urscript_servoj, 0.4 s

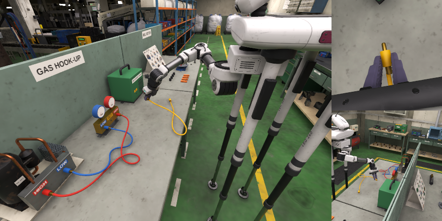R joints 71 106 -99 126 -112 72 -89, 722 -113 117, 43 -24 -87, -48 -88 0, 18. Torso joints 682. Base. Camera 349 778 637, 21 -81 -55, -97 -25 -2
servoj([1.2316, 1.8475, -1.7193, 2.1970, -1.9630, 1.2577, -1.5551])
rq_move(214)
set_torso([0.682])
set_base([0.000, 0.000, 0.0000])

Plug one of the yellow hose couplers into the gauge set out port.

servoj([1.0023, 1.8229, -1.7152, 2.1487, -1.9670, 1.2748, -1.5651])
rq_move(255)
